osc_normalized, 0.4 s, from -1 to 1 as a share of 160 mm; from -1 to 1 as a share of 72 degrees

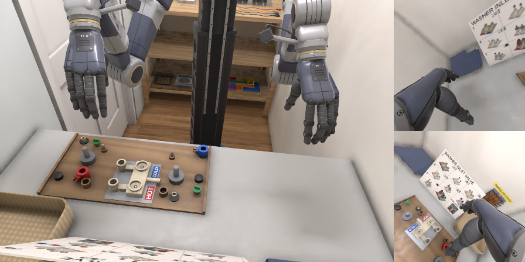R 449 -385 305, 0 0 -100, 100 0 0, 96, tips 15 -12 123, 21 106 124, 4 106 125, -13 107 122, -28 104 102. L 547 50 268, 0 0 -100, -100 0 0, 96, tips 15 12 123, 21 -106 124, 4 -106 125, -13 -107 122, -28 -104 102. Base. Camera 975 -275 657, -73 15 -67, 17 99 4

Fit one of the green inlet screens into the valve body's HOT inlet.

[-0.007, -0.008, 0.000, 0.000, 0.000, 0.000, -1.00, 0.000, 0.000, 0.000, 0.000, 0.000, 0.000, 0.000, 0.000, 0.000, 0.000, 0.000, 0.000, 0.000, 0.000, 0.000, -0.007, -0.007, 0.004, 0.000, 0.000, 0.000, -1.00, 0.000, 0.000, 0.000, 0.000, 0.000, 0.000, 0.000, 0.000, 0.000, 0.000, 0.000, 0.000, 0.000, 0.000, 0.000, 0.064, 0.070, 0.000]
